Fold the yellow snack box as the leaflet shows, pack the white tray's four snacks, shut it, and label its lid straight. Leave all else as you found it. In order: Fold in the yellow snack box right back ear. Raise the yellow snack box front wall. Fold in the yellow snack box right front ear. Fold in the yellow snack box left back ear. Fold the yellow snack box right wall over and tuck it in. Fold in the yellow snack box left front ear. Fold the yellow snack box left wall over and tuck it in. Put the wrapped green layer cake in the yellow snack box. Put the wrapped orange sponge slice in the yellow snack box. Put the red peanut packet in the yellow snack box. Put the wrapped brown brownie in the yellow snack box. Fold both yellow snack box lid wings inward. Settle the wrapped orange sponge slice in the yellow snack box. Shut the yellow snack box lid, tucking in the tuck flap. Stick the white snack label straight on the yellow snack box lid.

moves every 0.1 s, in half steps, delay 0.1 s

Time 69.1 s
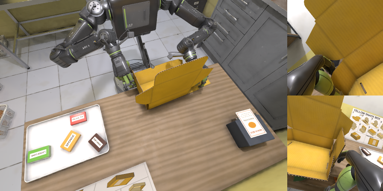C563 R487641349540592499514493401083t515498624i523597625m506595625r490540567l478539560e394630374 L570643339522578442472562573039t513509624i519465606m504445625r490460566l479461560e604634442

R523498477499518475500i501499500
R522488465483508487500
R523484457473502492500
R523484457470500496500
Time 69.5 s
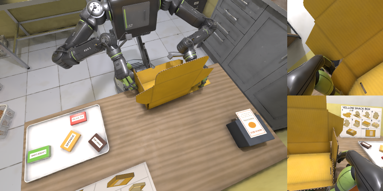C563 R491640345556582492499491400083t515497624i523595625m506595625r490540567l478539560e394634375 L570643339522578442472562573039t514509624i519465606m504445625r490460566l479461560e604634442

R517488468478498498500
R511494482
R506500493496500499500i502501499
Rt500503500
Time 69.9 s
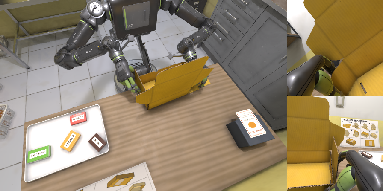C563 R494637338558579480500476403084t515496624i523595625m506595625r490540567l478539560e396635375 L570643339522578442472562573039t514509624i519465606m504445625r490460566l479461560e604634442

R503502497i501502500
R503498497494500500500
R503494497479500502500t500503501
R504492499469498506500
